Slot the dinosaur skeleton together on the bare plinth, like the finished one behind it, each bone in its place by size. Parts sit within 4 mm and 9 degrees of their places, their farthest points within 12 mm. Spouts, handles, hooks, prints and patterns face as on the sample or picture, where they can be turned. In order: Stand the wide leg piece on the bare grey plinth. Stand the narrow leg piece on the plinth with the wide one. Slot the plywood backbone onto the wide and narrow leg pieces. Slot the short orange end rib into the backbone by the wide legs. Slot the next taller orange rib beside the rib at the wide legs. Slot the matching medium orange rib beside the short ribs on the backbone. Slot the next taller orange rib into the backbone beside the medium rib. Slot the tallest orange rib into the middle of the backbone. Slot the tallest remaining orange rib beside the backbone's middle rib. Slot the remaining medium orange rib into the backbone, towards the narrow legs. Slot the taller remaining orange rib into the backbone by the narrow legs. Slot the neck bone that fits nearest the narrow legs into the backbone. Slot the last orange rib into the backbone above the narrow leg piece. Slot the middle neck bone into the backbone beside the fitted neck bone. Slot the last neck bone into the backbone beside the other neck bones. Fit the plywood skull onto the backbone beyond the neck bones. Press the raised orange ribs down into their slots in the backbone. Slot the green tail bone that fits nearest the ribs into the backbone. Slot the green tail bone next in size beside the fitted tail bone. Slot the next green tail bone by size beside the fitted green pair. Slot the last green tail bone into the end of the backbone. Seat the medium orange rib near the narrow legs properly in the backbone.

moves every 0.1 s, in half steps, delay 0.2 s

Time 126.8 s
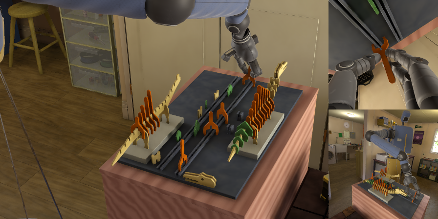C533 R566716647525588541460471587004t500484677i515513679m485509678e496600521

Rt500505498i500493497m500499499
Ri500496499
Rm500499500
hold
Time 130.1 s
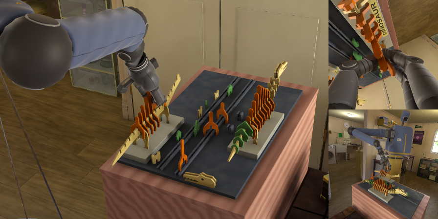C533 R483698578518587547443470577000t500492674i515503677m485505676e442589438

hold
R499502502
R499506502502500499500
R498508501
R498506501
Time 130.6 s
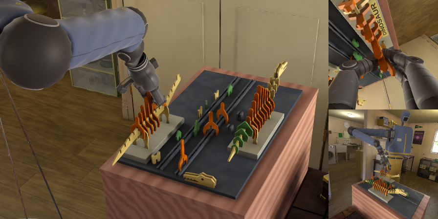C533 R483698578518587547443470577000t500492674i515503677m485505676e442589437

R499506502m500497499
R499508502t500505499
R498508501
R496510501m500497499
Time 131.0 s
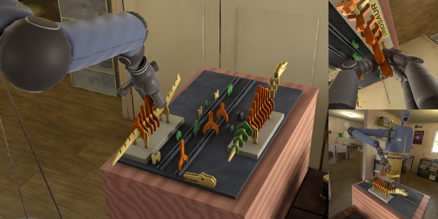C533 R483701578518586547443470576000t500492674i515503677m485505676e442590438

R496512501i500496498m500497499
R498512501
R499512502t500505498m500498500
R497514503
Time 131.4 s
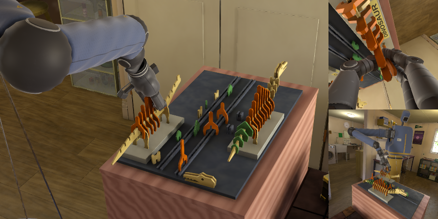C533 R483702578518586548443470576000t500493675i515504677m485503675e441591437

R497510505
hold
hold
R499496502500500500500
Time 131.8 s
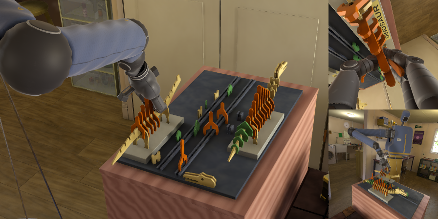C533 R483704577518586548443470576000t500492675i515504677m485501675e442592438

hold
R497498503t500505498m500499500
hold
Rt500504498
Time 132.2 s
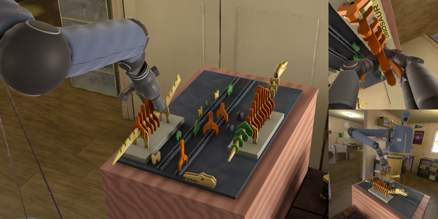C533 R483704577518586548443469576000t500492675i515504677m485502676e441591437

Rt500500499i500498500m500503501
R496496501t500498500i500500501m500505502
R496492501
R496484501t500499500i500499500
R496478501
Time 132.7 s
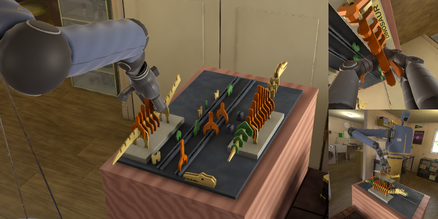C533 R483703577518586548443470576000t500491675i515505678m485502676e441591437

R499472502i500498499
R499474502
R497484503m500503501
Rt500501500
